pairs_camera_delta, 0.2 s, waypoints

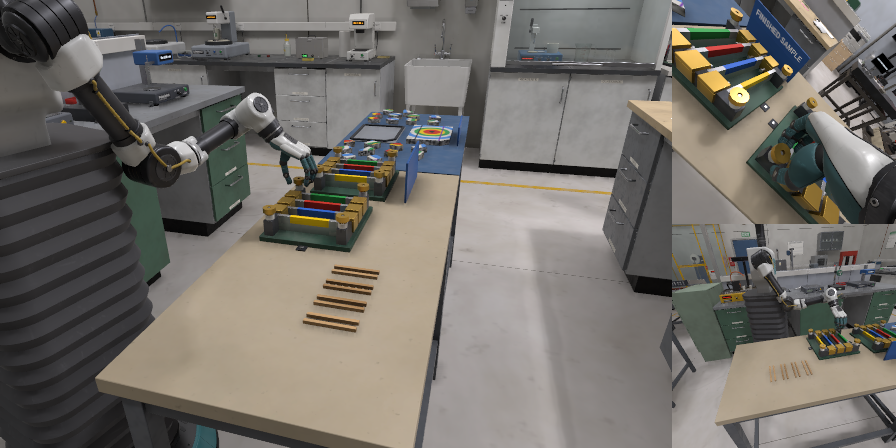R -105 -123 1308, 1 90 43, 100 1 -6, 34, tips 15 22 124, 21 71 125, 5 72 125, -12 72 122, -27 74 110. Base. Camera 1381, -1 -90 -43

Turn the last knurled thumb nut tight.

position x=+0 y=+0 z=-1 rotation rx=-0.3 ry=-22.6 rz=-10.7 grip=+1 thumb thumb_x=+0 thumb_y=+0 thumb_z=+0 index index_x=-1 index_y=+0 index_z=+0 middle middle_x=-1 middle_y=+0 middle_z=+0 ring ring_x=+0 ring_y=+1 ring_z=+0 little little_x=+0 little_y=+0 little_z=+0 | base forward=+0 left=+0 turn_left=+0.0
